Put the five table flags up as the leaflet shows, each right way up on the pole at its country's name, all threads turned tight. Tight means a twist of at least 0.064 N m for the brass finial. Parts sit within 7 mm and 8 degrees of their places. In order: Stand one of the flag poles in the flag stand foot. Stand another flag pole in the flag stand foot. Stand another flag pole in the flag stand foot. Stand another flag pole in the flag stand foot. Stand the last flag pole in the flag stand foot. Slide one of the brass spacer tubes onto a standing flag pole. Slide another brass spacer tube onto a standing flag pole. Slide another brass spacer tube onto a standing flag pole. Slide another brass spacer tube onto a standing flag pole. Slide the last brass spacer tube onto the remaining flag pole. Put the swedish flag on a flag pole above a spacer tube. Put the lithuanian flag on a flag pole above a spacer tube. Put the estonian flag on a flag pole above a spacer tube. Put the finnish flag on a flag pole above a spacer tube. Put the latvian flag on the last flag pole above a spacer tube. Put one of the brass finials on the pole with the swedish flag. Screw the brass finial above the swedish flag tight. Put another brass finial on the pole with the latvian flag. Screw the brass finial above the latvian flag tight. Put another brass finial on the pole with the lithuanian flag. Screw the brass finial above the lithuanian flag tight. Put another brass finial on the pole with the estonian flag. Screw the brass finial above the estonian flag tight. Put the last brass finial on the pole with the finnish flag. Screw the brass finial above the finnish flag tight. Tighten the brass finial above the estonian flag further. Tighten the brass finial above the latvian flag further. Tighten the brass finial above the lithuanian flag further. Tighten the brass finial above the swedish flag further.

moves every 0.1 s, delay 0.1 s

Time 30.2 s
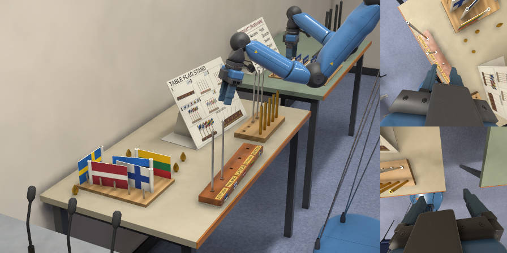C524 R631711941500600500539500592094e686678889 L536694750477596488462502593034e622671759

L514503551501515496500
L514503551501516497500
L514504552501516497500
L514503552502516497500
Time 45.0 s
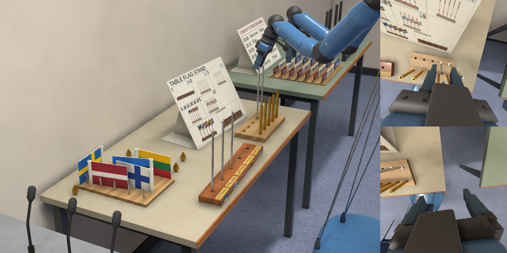C524 R631711941500600500539500592094e686678889 L582706889470594515545500589034e642665814

L500525499
L500521499
L500518499
L500514499
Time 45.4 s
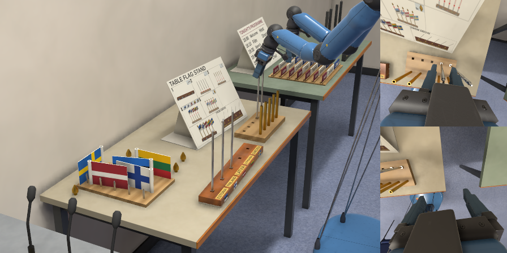C524 R631711941500600500539500592094e687678889 L582716889470594515545500589034e642666812

L500509500
hold
hold
L500499500500500500466
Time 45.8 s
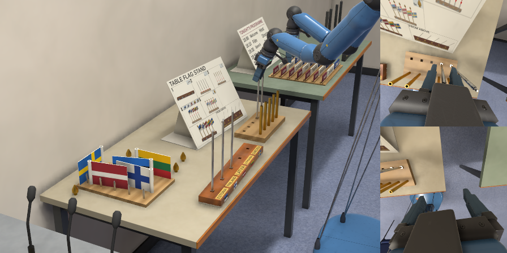C524 R631711941500600500539500592094e687678889 L582720889469594515545500589034e642666812

hold
hold
hold
hold
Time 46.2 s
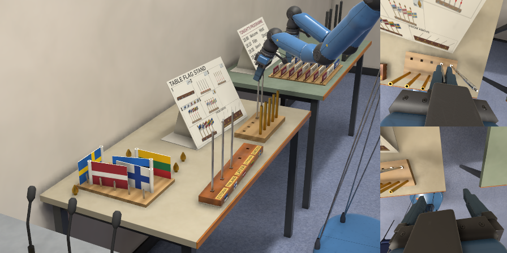C524 R631711941500600500539500592094e687678889 L582720889470594515545500589008e642666812

hold
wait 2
L501489499
L501478500
L500472500
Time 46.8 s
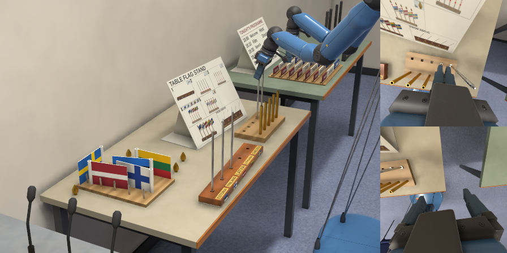C524 R631711941500600500539500592094e687678889 L582717889469594516545500589007e642666812

L499471498
L496474488
L491479476
L486488463500501499500
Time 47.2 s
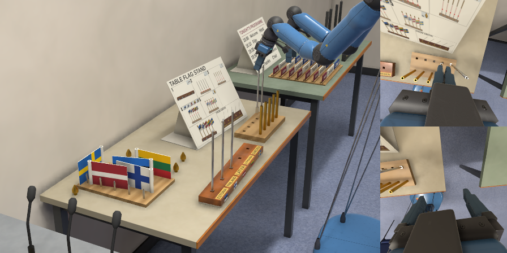C524 R631711941500600500539500592094e686678889 L581706887470594516545500589007e642666812

L483495455
L483500451500501499500
L484501451499501500500
L484502451499501500500
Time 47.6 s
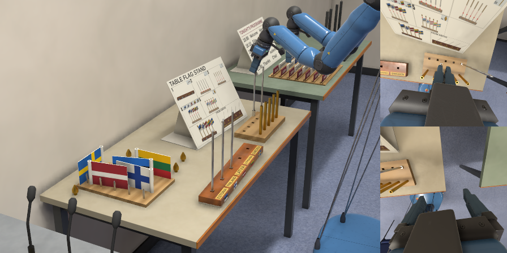C524 R631711941500600500539500592094e686678889 L574703866471594516547499588007e641672801

L485502452
L485501452
L485501451
L486501450
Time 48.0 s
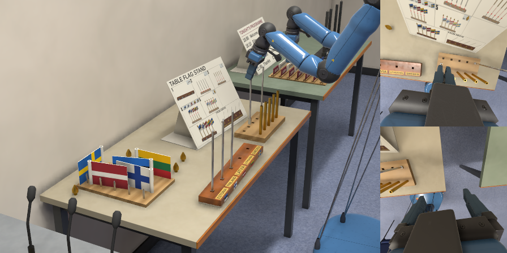C524 R631711941500600500539500592094e686678889 L567704844471594516548500588007e642677789

L486501450
L487501450
L487501450500499500500
L488501451
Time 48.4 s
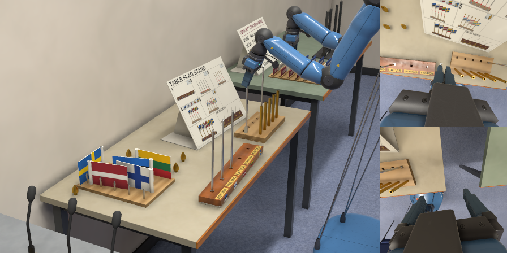C524 R631711941500600500539500592094e686678889 L561704822471594516548499588007e643680779

L488501450499498500500
L488501450499497501500
L489503450
L490506450500498501500
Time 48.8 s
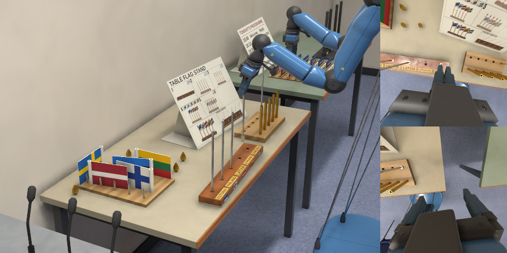C524 R631711941500600500539500592094e687678889 L556705800470594515545500589007e644682772

L491508452500497501500
L493508461500497500500
L495507471500498500500
L497504485
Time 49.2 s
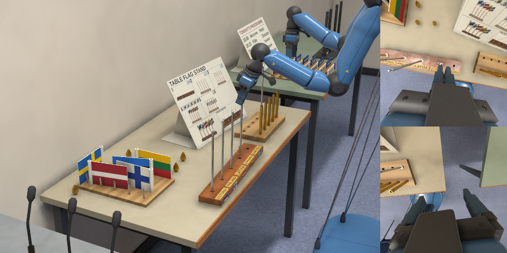C524 R631711941500600500539500592094e686678889 L552709781469594515542499591007e645683766

L499501496
L500500500
hold
hold
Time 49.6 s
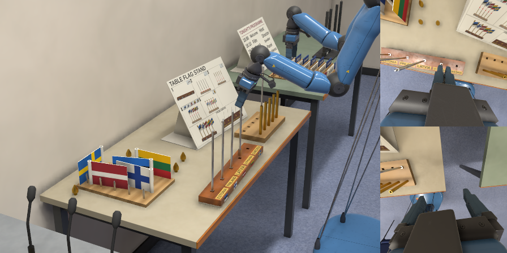C524 R631711941500600500539500592094e687678889 L552710778469594514542500591007e645683764

L501501499
L501503499
L501505499
L501507500
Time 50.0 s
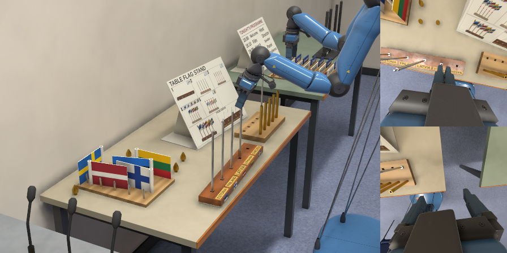C524 R631711941500600500539500592094e686678889 L552711778469594514542500591007e645683764

L500508500
L500508500
hold
L500501500
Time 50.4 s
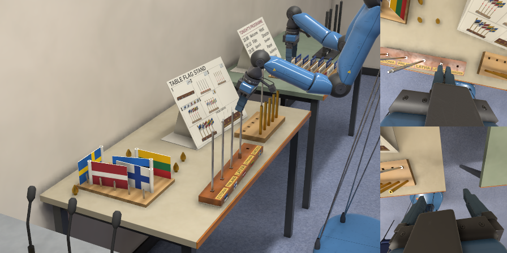C524 R631711941500600500539500592094e686678889 L552714778469594514541500591007e646683764

hold
hold
L500504501
L500509501499499500500
L500510501
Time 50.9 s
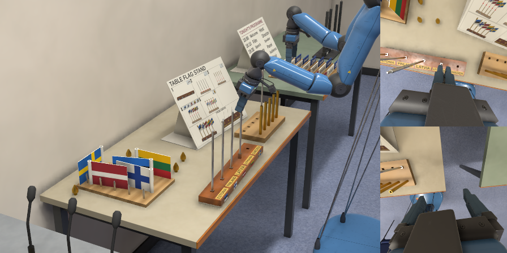C524 R631711941500600500539500592094e686678889 L552715778469594514541500591007e646683764

L500509500
hold
L501501500
L501500500
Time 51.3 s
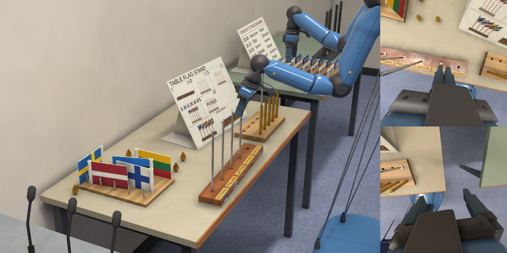C524 R631711941500600500539500592094e687678889 L552719778469594513541500591007e647684764

hold
L500500500500500500527
hold
hold
hold
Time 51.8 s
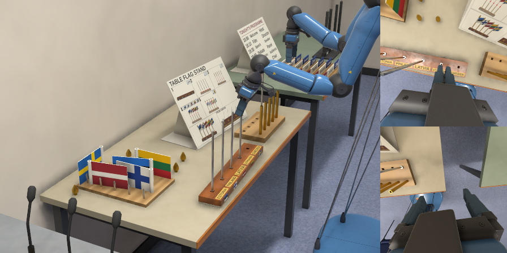C524 R631711941500600500539500592094e686678889 L552719778469594513541501591014e647684764

hold
hold
L501498500
L501488499
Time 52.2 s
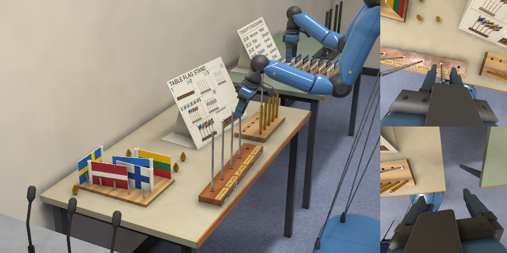C524 R631711941500600500539500592094e686678889 L552719778469594513541501591034e647684764

L500477499
L499471500
L500469500
L500469500
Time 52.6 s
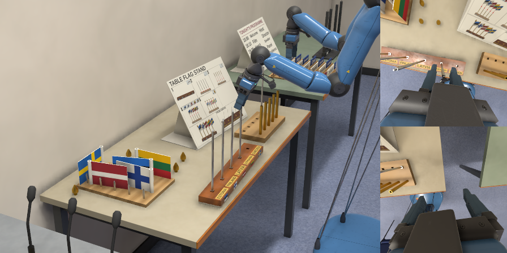C524 R631711941500600500539500592094e686678889 L552709778469594513541501591034e645683765

L500469501
L502472511500501498500
L506478523501501497500
L509488537501501496500
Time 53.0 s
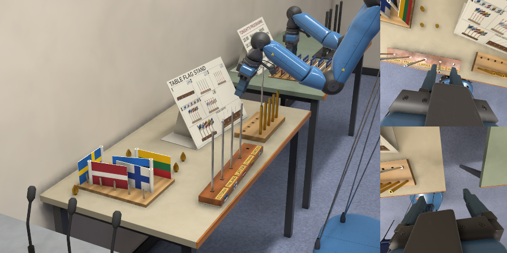C524 R631711941500600500539500592094e686678889 L553696782470595514541500591034e640681766

L511496547500502495500
L512500551500503495500
L513503552500502496500
L514503552500502497500
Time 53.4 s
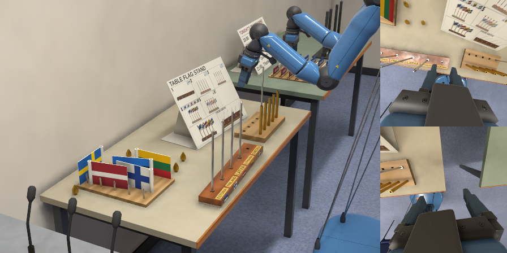C524 R631711941500600500539500592094e686678889 L557695802477596515544497590034e637679772

L514503551500502497500
L515503550499501496500
L515502550499501497500
L516502550499501497500
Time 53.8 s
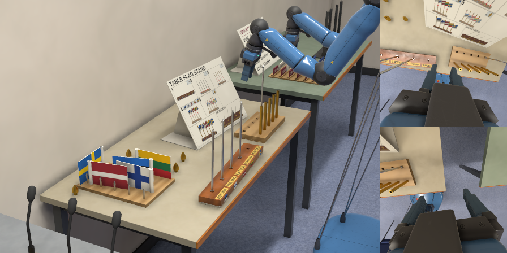C524 R631711941500600500539500592094e686678889 L564696825483598513545496589034e636677782

L516502550499500498500
L516502550499500499500
L516501550499500500500
L516501549
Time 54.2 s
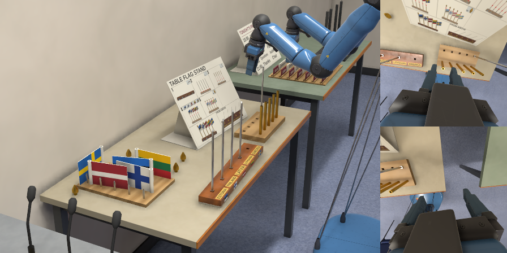C524 R631711941500600500539500592094e686678889 L570697847485598511545497589034e635673793

L516501549500499501500
L516501550501499502500
L516500550501499503500
L517500550502499504500
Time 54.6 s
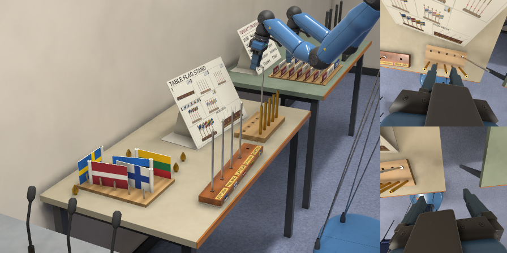C524 R631711941500600500539500592094e686678889 L577698869483598511544498590034e636668804

L517500550503499505500
L517503549503500506500
L517505547503501506500
L514508538502501506500
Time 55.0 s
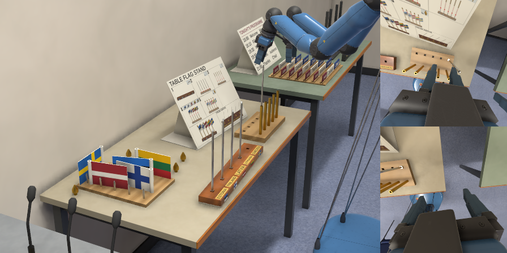C524 R631711941500600500539500592094e686678889 L585699892475596513544499590034e639662816

L511509527501502505500
L506506514501502503500
hold
hold
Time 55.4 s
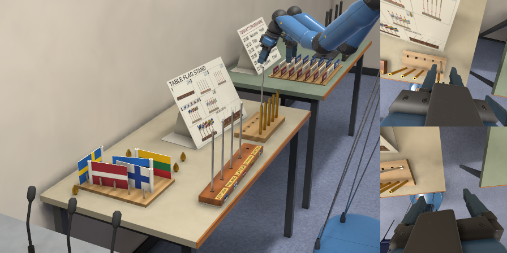C524 R631711941500600500539500592094e687678889 L589702902470594515545500589034e643658822

L499499499
L500501500
L500509500
L500519500
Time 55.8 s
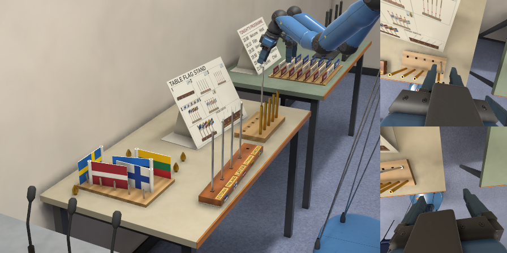C524 R631711941500600500539500592094e686678889 L588702902470594516546500589034e643658822

L500524499
L500526499
L500524499
L500520499
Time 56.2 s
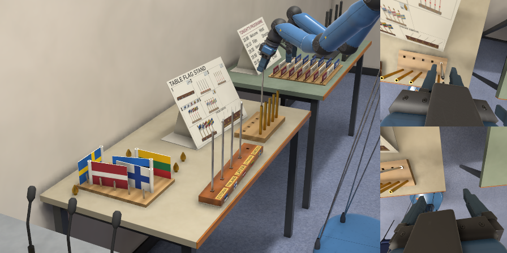C524 R631711941500600500539500592094e687678889 L588713901470594515546500589034e643659822

L500515499
L500511500
L501506500
hold
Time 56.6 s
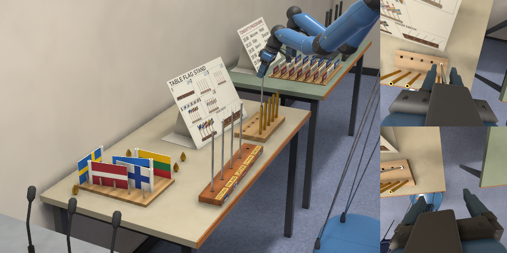C524 R631711941500600500539500592094e686678889 L588720901470594515546500589034e643659821

hold
L500499500500500500466
hold
hold
hold
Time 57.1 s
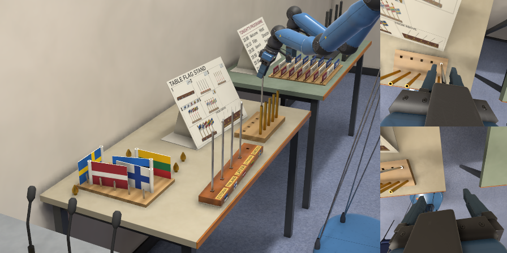C524 R631711941500600500539500592094e687678889 L588720901470594515546500589033e643659821

hold
hold
hold
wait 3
L500489500
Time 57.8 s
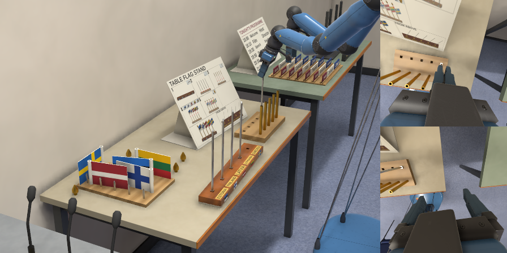C524 R631711941500600500539500592094e686678889 L588720901470594515546500589007e643659821

L500478500
L500472500
L500471498
L496474488
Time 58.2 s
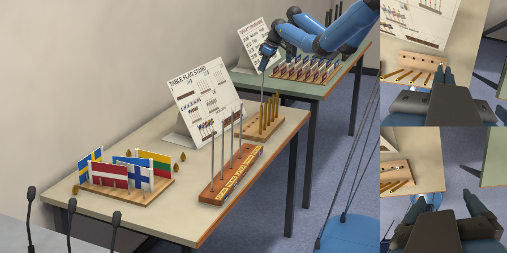C524 R631711941500600500539500592094e686678889 L588710901470594516546500589007e643659821

L490480476
L486489463
L483496454
L483500451
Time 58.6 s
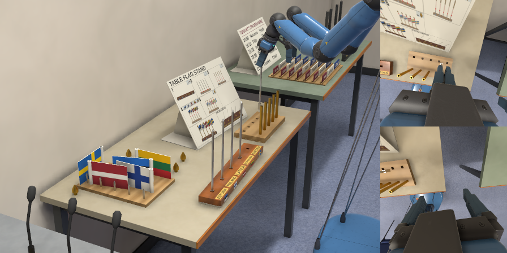C524 R631711941500600500539500592094e686678889 L585703892470594516546500589007e642664815

L483502451
L484503451499501500500
L485502451
L485501451
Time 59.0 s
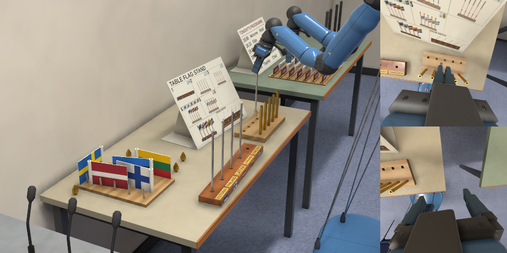C524 R631711941500600500539500592094e686678889 L577704867470594516547500588007e643673801

L486502451500500500500
L486502450
L487501449
L489501450500499500500
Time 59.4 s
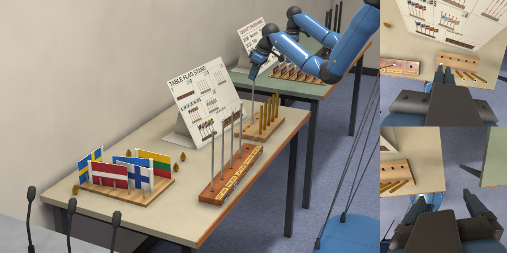C524 R631711941500600500539500592094e686678889 L571705845470594516547500588007e644678789

L489501450
L490502450500498500500
L491503450
L491505449499497501500
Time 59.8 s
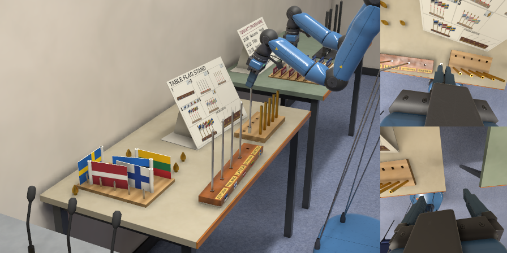C524 R631711941500600500539500592094e686678889 L566706823470594516545499589007e647682778

L491507451499497501500
L494508460500497500500
L496507471
L498504485
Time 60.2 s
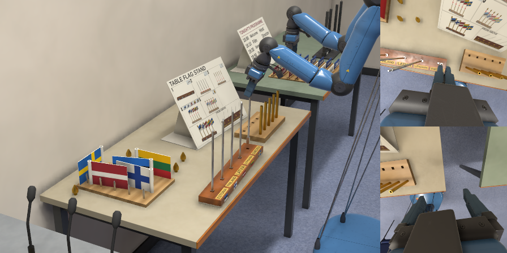C524 R631711941500600500539500592094e686678889 L563709803469594515542499591007e650684771

L499501495
L500500500499499500500
hold
hold
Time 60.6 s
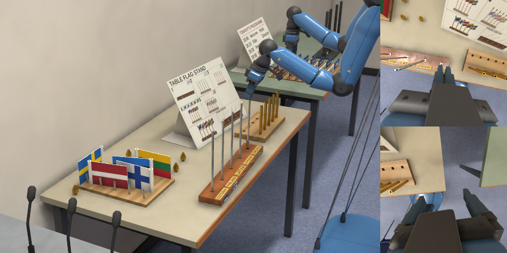C524 R631711941500600500539500592094e687678889 L562710801469594514541500591007e651684770

L500500500
L501502499
L501505500
L500508500
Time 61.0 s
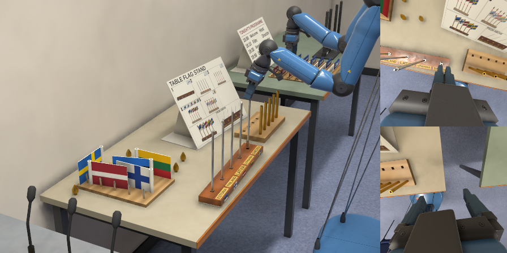C524 R631711941500600500539500592094e686678889 L563710801469594514541500591007e651684770

L500509500
L500508500
L501504500
L501501500
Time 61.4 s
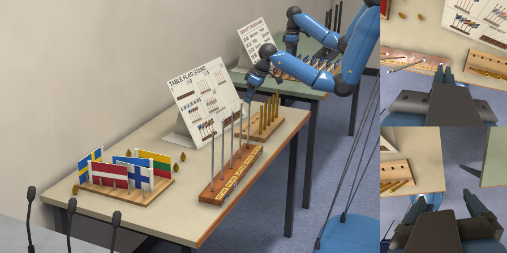C524 R631711941500600500539500592094e687678889 L562714801469594514541500591007e652685769

hold
hold
L499504500
L499509500500499499500
L499510500
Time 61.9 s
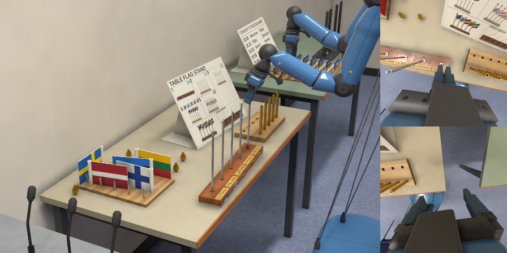C524 R631711941500600500539500592094e686678889 L562715801469594514541500591007e653685769

L500508500
L501505500
hold
hold
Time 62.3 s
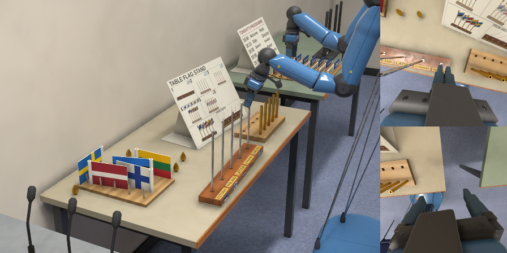C524 R631711941500600500539500592094e686678889 L562719801469594513540500592007e653685769

L500500500500500500527
hold
hold
hold
hold
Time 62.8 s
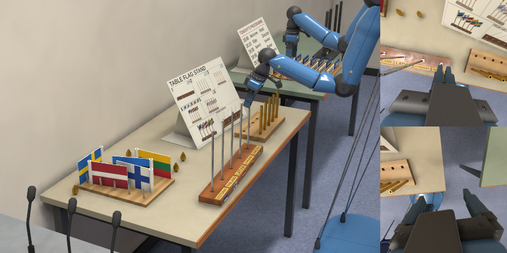C524 R631711941500600500539500592094e687678889 L562719801469594513540500592015e653685769

hold
L501497500
L501487500
L500477500
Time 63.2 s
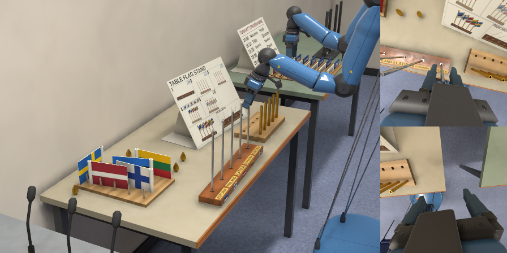C524 R631711941500600500539500592094e686678889 L562718801469594513540500592034e653685769

L499471500
L500469500500500500506
L500469500
L500470501
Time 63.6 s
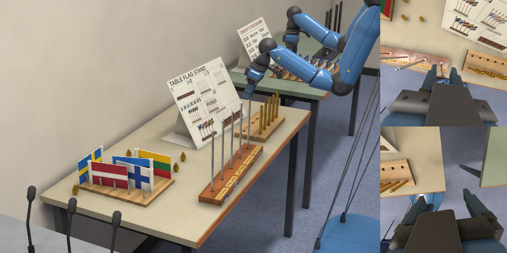C524 R631711941500600500539500592094e687678889 L562707801469594513540500592034e650684770

L502477510501502503500
L505488522502504507500
L508506534503505510500
L511521541504505512500
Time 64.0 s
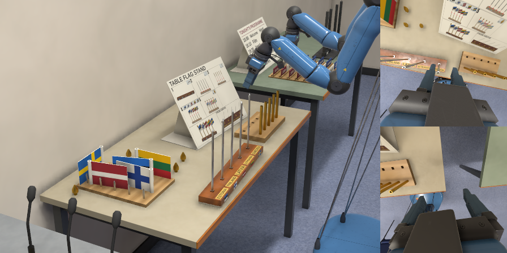C524 R631711941500600500539500592094e686678889 L563697806465592516543501590040e648683772

L514530541506505513500
L515533539507505512500
L515535537507505512500
L515535537508505512500
